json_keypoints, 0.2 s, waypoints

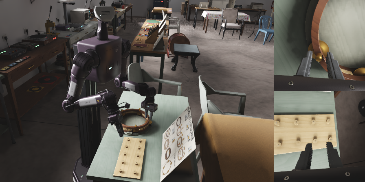R 398 -325 195, 46 -13 -88, 32 -90 30, 28. L 386 73 74, 0 1 -100, -100 10 0, 28. Base. Camera 919 -1183 973, -40 80 -45, 88 47 3
{"right": {"points": [342.5, -308.8, 300.6, 390.1, -303.4, 188.0, 405.3, -346.4, 202.5]}, "left": {"points": [386.0, 71.9, 194.0, 362.3, 75.0, 74.0, 409.8, 70.4, 74.0]}, "base": [0.0, 0.0, 0.000]}

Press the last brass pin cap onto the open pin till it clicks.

{"right": {"points": [342.0, -308.4, 300.3, 389.7, -303.0, 187.7, 404.9, -346.0, 202.3]}, "left": {"points": [374.1, 78.2, 229.5, 330.2, 82.6, 109.5, 417.7, 74.8, 109.4]}, "base": [0.3, -0.3, 0.000]}
